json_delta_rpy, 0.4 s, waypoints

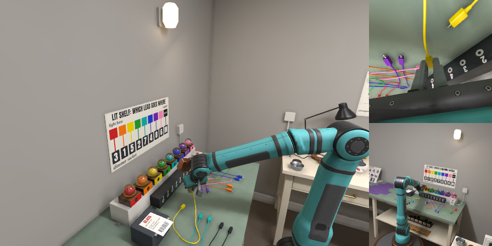R 544 171 63, 42 -22 -88, 45 89 -1, 12. Camera 6 828 681, 64 -71 -29, -74 -67 1

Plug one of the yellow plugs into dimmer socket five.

{"arm": {"position": {"x": 42.9, "y": -47.3, "z": -2.0}, "rotation": {"roll": 0.1, "pitch": -0.9, "yaw": 31.4}, "grip": 0.00}}
